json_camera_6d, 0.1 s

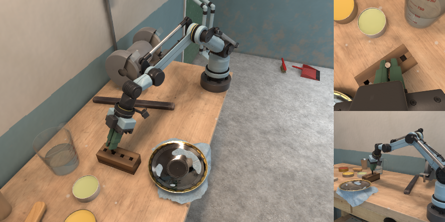R -193 117 781, -38 87 32, -68 -50 54, 8. Camera 713, -1 -73 -68
{"arm": {"position": [-0.193, 0.117, 0.781], "rotation": [-0.621, 0.012, -0.783, -0.684, -0.495, 0.535], "gripper": 0.008}}

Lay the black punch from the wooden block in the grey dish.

{"arm": {"position": [-0.193, 0.095, 0.760], "rotation": [-0.621, 0.012, -0.783, -0.684, -0.495, 0.536], "gripper": 0.000}}
